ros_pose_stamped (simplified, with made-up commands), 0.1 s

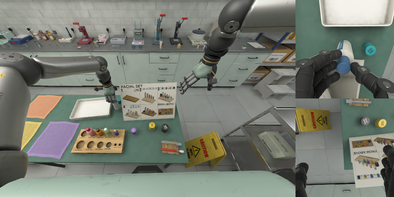R 496 -260 385, 0 0 -100, 0 100 0, 126, tips 0 -75 145, 23 74 147, 0 74 147, -23 74 147. L 626 251 155, 0 0 -100, 100 1 0, 21, tips 0 18 145, 23 -14 146, 0 -21 147, -23 -15 146. Base. Camera 134 -2 744, 64 -2 -77, -2 -100 0
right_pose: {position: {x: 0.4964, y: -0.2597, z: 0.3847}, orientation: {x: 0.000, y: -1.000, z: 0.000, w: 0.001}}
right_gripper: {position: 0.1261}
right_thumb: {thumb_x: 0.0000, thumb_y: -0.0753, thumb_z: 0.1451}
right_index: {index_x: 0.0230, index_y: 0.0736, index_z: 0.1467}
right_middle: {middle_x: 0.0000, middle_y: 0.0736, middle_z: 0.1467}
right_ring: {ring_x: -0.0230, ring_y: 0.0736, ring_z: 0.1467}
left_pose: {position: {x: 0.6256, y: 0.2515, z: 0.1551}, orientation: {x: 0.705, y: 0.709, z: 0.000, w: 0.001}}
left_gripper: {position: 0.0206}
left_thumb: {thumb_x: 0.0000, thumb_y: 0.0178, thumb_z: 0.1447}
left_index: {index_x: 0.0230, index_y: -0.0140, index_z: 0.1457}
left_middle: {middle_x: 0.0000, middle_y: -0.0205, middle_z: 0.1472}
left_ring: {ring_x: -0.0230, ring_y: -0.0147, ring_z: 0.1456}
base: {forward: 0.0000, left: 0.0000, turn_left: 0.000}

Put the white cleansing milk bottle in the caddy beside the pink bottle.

right_pose: {position: {x: 0.4962, y: -0.2598, z: 0.3848}, orientation: {x: 0.000, y: -1.000, z: 0.000, w: 0.000}}
left_pose: {position: {x: 0.6140, y: 0.2629, z: 0.1831}, orientation: {x: 0.705, y: 0.709, z: -0.001, w: 0.000}}
left_gripper: {position: 0.0056}
left_thumb: {thumb_x: 0.0000, thumb_y: 0.0162, thumb_z: 0.1444}
left_index: {index_x: 0.0230, index_y: -0.0147, index_z: 0.1459}
left_middle: {middle_x: 0.0000, middle_y: -0.0145, middle_z: 0.1453}
left_ring: {ring_x: -0.0230, ring_y: -0.0162, ring_z: 0.1460}
base: {forward: 0.0001, left: 0.0000, turn_left: 0.000}
